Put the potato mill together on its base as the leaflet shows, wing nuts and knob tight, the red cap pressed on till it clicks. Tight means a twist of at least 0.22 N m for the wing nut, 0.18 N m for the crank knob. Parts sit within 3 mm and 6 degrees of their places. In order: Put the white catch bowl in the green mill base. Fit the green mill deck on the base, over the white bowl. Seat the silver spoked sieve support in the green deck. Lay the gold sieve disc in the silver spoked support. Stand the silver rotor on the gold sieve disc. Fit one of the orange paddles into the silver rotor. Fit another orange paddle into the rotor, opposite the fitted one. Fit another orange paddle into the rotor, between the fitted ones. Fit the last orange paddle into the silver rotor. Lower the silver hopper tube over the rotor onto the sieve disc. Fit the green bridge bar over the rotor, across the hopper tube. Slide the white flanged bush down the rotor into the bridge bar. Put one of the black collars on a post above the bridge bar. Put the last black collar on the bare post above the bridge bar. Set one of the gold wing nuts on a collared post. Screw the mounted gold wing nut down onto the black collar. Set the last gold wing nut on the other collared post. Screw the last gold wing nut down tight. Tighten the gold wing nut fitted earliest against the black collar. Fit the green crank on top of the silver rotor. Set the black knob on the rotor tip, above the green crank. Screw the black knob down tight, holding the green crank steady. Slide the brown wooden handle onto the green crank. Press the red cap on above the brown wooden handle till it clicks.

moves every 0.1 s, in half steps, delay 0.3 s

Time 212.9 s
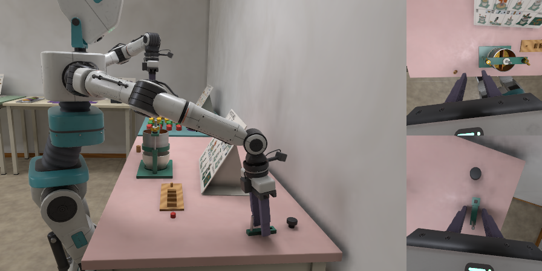C513 R547615458516599504526500403046e465522456 L440540621501600500523500403046e392491673

hold
L500500500
hold
hold
R501496502
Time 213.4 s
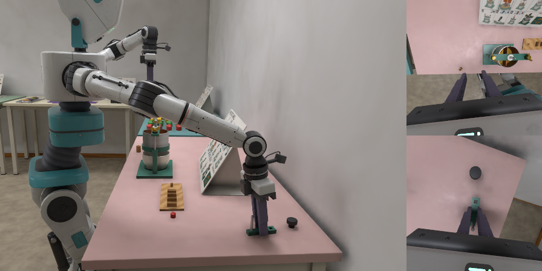C513 R547616457517598504526499404017e465523456 L437534627500600500523500403046e384487676

R497478504
R489458510
R473444530503502501500
R456440553
R439442568501502502500
R428446579
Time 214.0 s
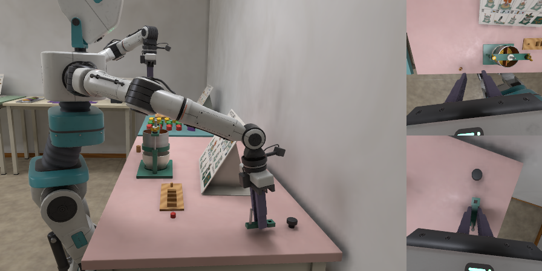C513 R545610459517598504526499403017e463520454 L437534627500600500523500403046e384486676

R425450585501502502500
R425454585501504502500
R423456586
R424456588501502502500
R424458588500504504500
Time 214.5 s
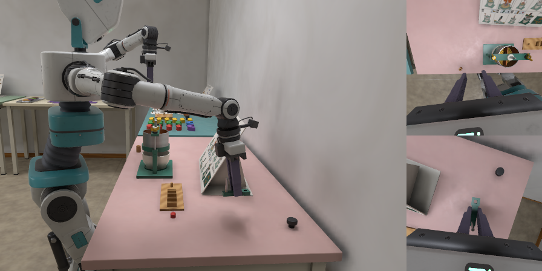C513 R529596477518598504524500403017e451515442 L437534627500600500523500403046e384487676

R424458588500504504500
R424456588501504502500
R424456588501504502500e526484520 Le500500500
R424458588e538480530
R424460588501502502500e543474538
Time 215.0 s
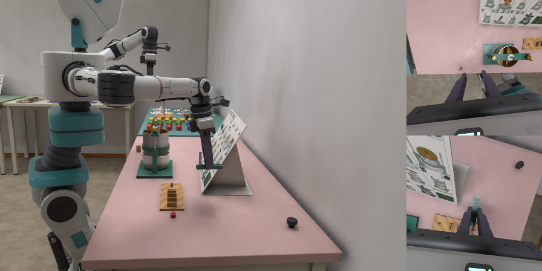C513 R506582503518598503520499402017e449514440 L437534627500600500523500403046e384486676

R423462586500504504500e552474547
R424460588499504503500e559470561
R422462588501504502500e559464573
R424460588e556458584
R425460589501502502500e554454598
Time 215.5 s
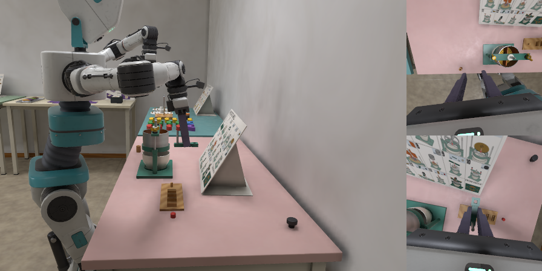C513 R485570527518598503517500401017e459509449 L437534626500600500523500403046e384486676

R423462590501504502500e547448611
R424464592e536446619 L500500500
R426464591502502504500e521448625
R426464591502502504500
R427466593501502502500
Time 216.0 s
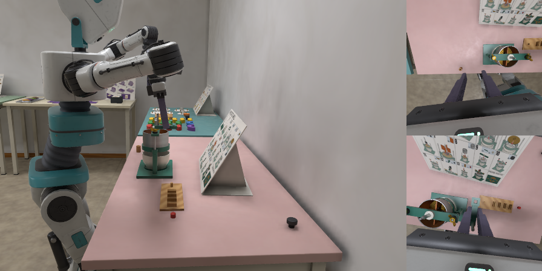C513 R464559551519598502513500401017e474496475 L437534627500600500523500403046e384486676

R430476587
R439484577
R456496557503502501500
R471508536
R485514519
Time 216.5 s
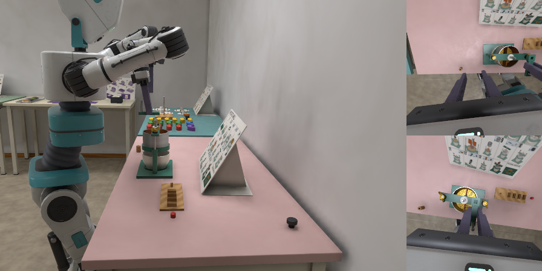C513 R444551575518598501511499401017e476483510 L437534627500600500523500403046e384486676

R496512509
R499508503
R498504501
R500502500
hold
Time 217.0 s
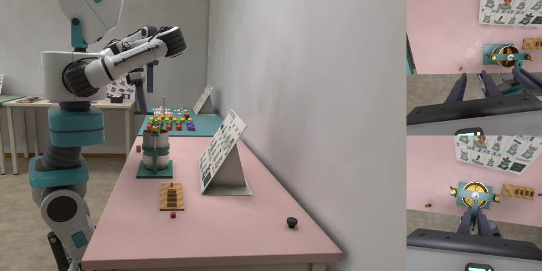C513 R439553583518598502511500401017e473482522 L437534626500600500523500403046e384486676

R500500500
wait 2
R510502502
R522506504
R524506503500502500500
R522504502500502500500
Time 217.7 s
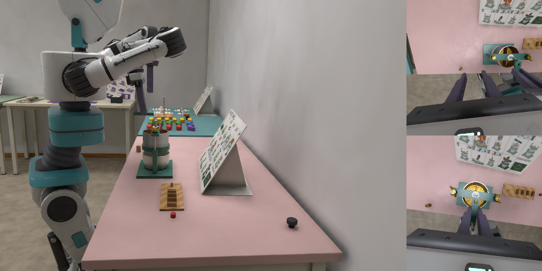C513 R439554583518598502511500401017e473482522 L437534626500600500523500403046e384486676

R513502502
hold
hold
hold
R500502500
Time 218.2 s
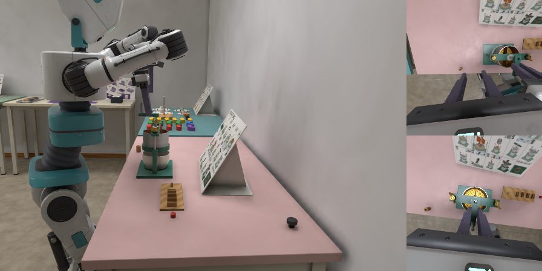C513 R444555584517598502510500400017e474484520 L437534626500600500523500403046e384486676

R500506500
R500510500
R500510500
R500510500
R500510500
R500510500
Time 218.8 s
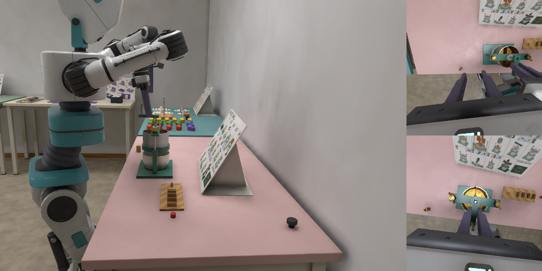C513 R444557584517598502510500400017e475485520 L437534626500600500523500403046e384486676

R500510500
R500510500
R498512501
R498512501
R500510500
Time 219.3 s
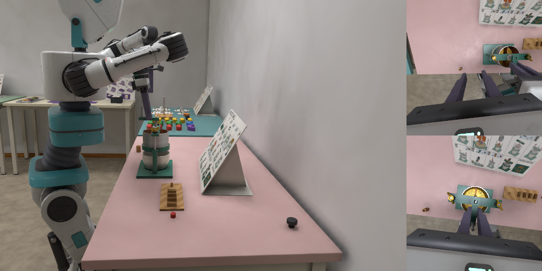C513 R444559584517598502510500400017e475486521 L437534626500600500523500403046e384486676

R500506500
hold
R500502500
hold
hold
R500502500500500500515 L492494515
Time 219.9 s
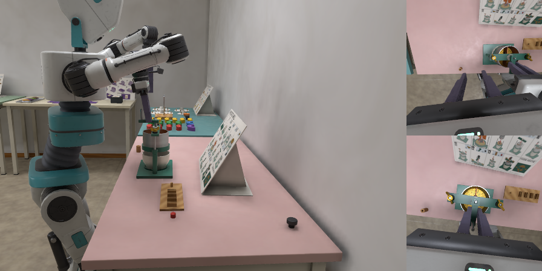C513 R444562584518598502510500400017e475487522 L437534626500600500523500403046e384486676

R500500500 L484490533500500500480
L474494554e448494521
L467502567e433498527
L464506569e437512526
R500496500 L468506564
R496478500 L476504549
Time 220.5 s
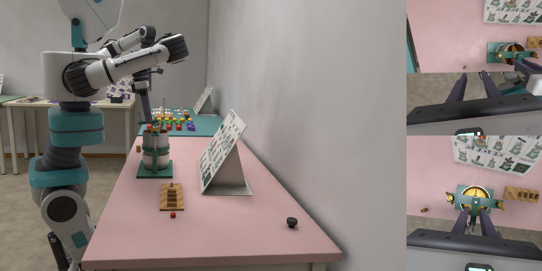C513 R444562584518598502510500400032e475487522 L433533635500600500523500403034e378486679

R495458498 L485502531
R507456487 L491500514
R524466474 L497500504
R546482455499502498500
R569494439500506496500e509504414
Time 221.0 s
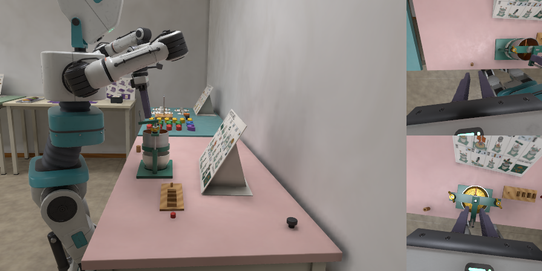C513 R443556583518598502510500400032e475485521 L426534649501600500523500403026e365490684

R583504427500506496500
R587512420499504494500
R588520418500504491500
R587524416500506491523
R583528413499506494500
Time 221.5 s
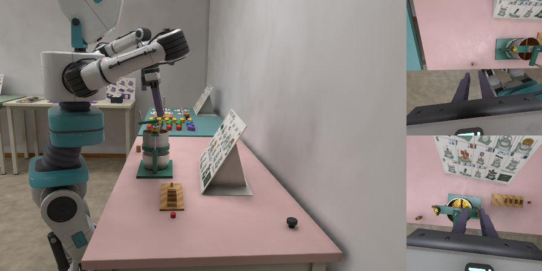C513 R460553568521598502506500400032e477486501 L426534649500600500523500403026e364491685

R580530412499506494500e470536405
R580532412498506492500
R579532413499506489500
R580534415500506491500
R581536414500508491500
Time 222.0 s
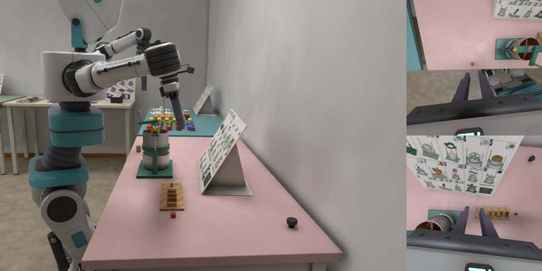C513 R484560544527596501501500400037e472497471 L426534649500600500523500403026e364491685

R581536414498508492500
R582536416498506492500
R584538419499506489500
R584538419499506489500
R585536421500506491500
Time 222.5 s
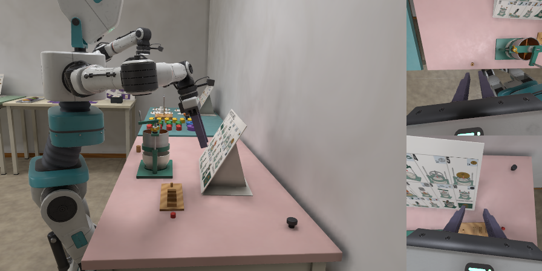C513 R506570520533594498495500400055e461508451 L426534649500600500523500403026e364491685

R588538422500506491500
R589540424498506492500
R590540426498506492500e507498505 Le500500500
R589540428501504493500
R590538430501504493500
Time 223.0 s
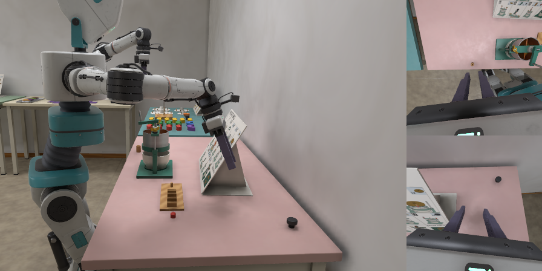C513 R530581497540592496489500401055e453513444 L426534649500600500523500403026e364491685

R591544432500504491500
R591544436500504491500
R583546443
R573544455500502496500
R555538471
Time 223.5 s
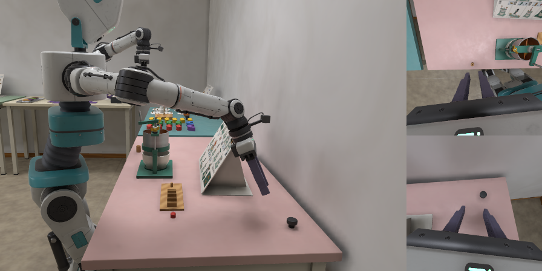C513 R554594477545589493485500401055e458514448 L426534649500600500523500403026e364491685

R535528486
R521518498
R513512502
R507508501
R505504502
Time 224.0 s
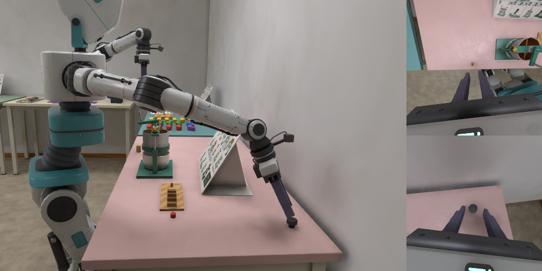C513 R569604467546589493484500401055e467519459 L426534649500600500523500403026e364491685

R503502501
hold
hold
R504518503 L504500478498496505500
R509534504 L506502456497490511500
R513534502 L506510443493474522500
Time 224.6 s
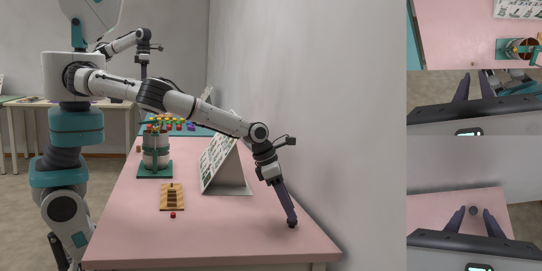C513 R571605467546588493484500401055e469521461 L426534649500600500523500403026e364491685

R511522499500500500464 L504518439487458532500e558488476
R507512501 L500522441481452537500e552498479
L501520445477450537500e542516489
L503518446472448537500e528524497
L505516445470448534500
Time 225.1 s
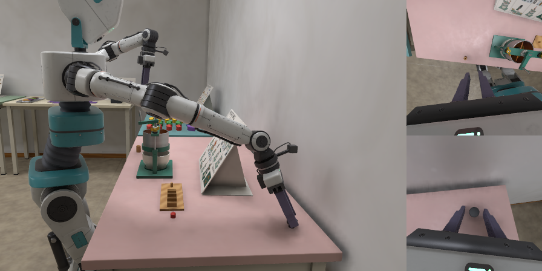C513 R573612467546588493484500401055e471525466 L427536637485599493541500409026e376488680

L507516444466448529500
L508516446462448527500
R500500500 L510514447460448523500e466542525
R500496500 L516514444459448517500
R496480502 L518516441457446513500
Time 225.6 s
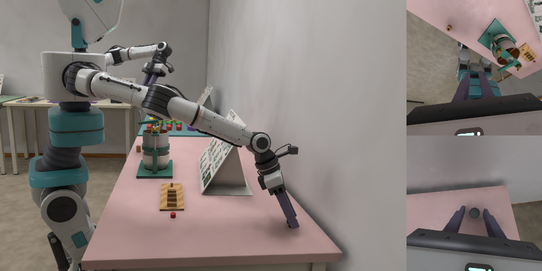C513 R573613467546588493484500401047e472526467 L428541621466582455580500440026e382495680

R490458507500498500500e490466476 L520520440457448509500e438574528
R471442527500484500500 L519524433463458503500e449580518
R447436546500466500500 L515526431471468502500e470572507
R431440561501452502500 L509522441484482499500e485556501
R420444572501442502500 L504516457e504528498
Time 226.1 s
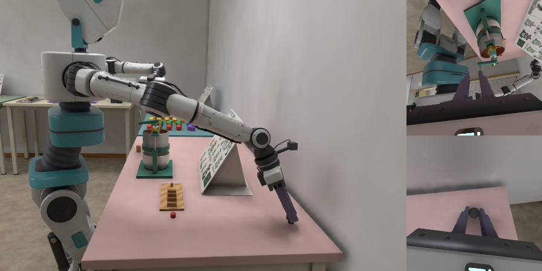C513 R572608468547588493485500401030e471522464 L433546605488551415599501486026e370510687

R415446579501438502500 L501510477
R413450580501436502500
R413450580501432502500
R413452580501428502500
R417454578501428502500
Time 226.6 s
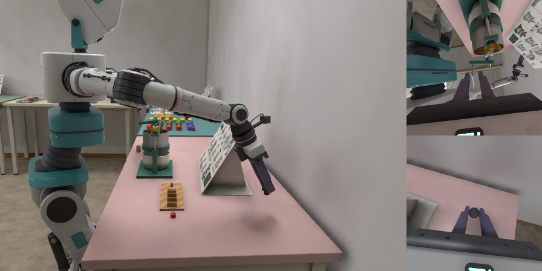C513 R553591485545588513529499404030e455515445 L435551592501539408600501501026e368522687

R418456577501430502500
R419460574501430502500
R420460572501428502500
R423460572501428502500e523488517
R426462573501428502500e531484524
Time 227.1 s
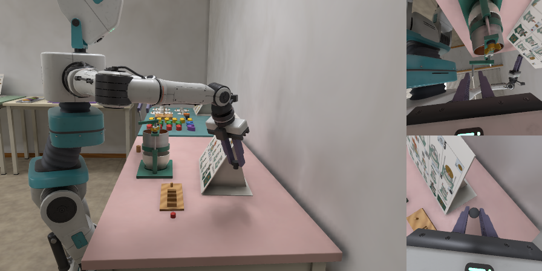C513 R529578506528588538581499442030e447515440 L435551592501539408600500501026e368522687

R426466570501430502500e536480531
R428466570501430502500e540482533
R428466570500430500500
R431470570500430500500
R432470572501432502500
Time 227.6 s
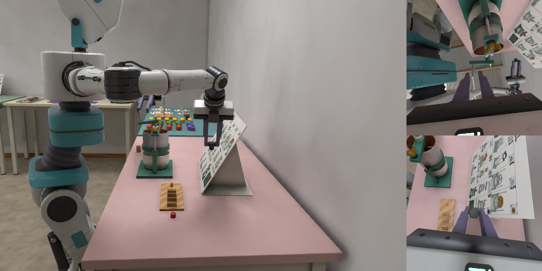C513 R508568526498588547600500506030e453512444 L435551592501539408600500501026e368522687

R432468572501432502500
R433468574500432500500
R432468577500432500500
R429470580500432500500e547474602
R430470582500434500500e540470615
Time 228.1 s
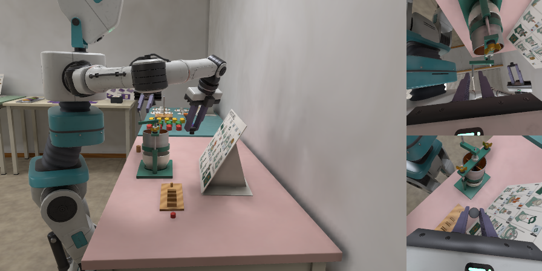C513 R488559545469588535574500567030e467507459 L435551592501539408600500501026e368522687

R428468583501438502500e530472622
R431470584501442502500
R437478578502450499500
R443488568502464499500
R459500551500482500500
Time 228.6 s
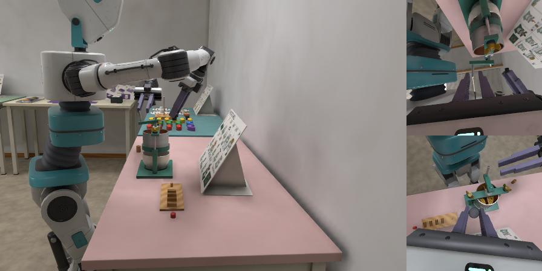C513 R469550567454588508519500598030e479500490 L435551592501539408600500501026e368522687

R475512534501494502500
R489514517
R495512507
R496510502
hold
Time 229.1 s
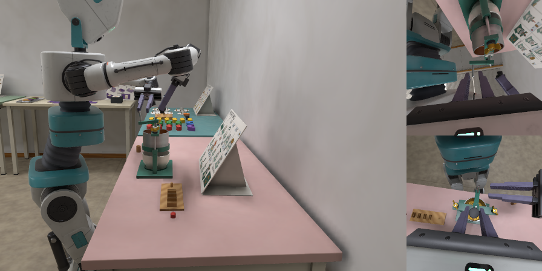C513 R455548584453588494489501599030e480498513 L435551592501539408600500501026e368522687

hold
hold
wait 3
L498506488500504491500
L496512475501508484500
L494514467502510483500
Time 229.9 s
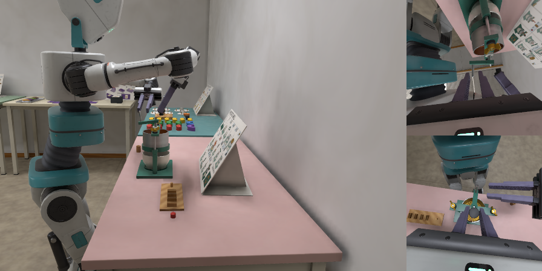C513 R455550585453588495490500599030e480499513 L435551592501539408600500501026e368522687

L495514464502510483500
L497514465
L499516469
L498512474
L500508482
